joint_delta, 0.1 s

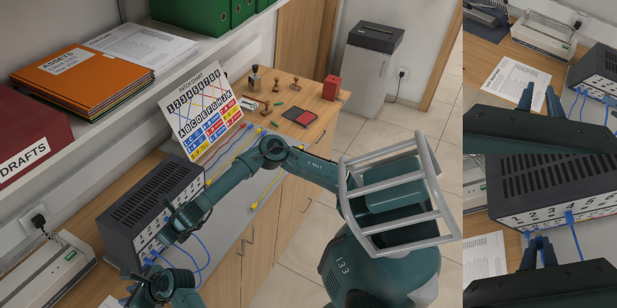R joints 109 5 -111 70 -98 75 85, 618 -27 177, 51 -17 -85, -32 -95 0, 14. L joints 127 43 -122 99 -101 50 56, 612 209 253, 71 -8 -70, -12 -99 0, 25. Torso joints 404. Base. Camera 245 626 1150, 18 -73 -66, -97 -24 0

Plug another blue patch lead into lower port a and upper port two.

R480492493467492485483486 L500501499502492500508500 B500500500
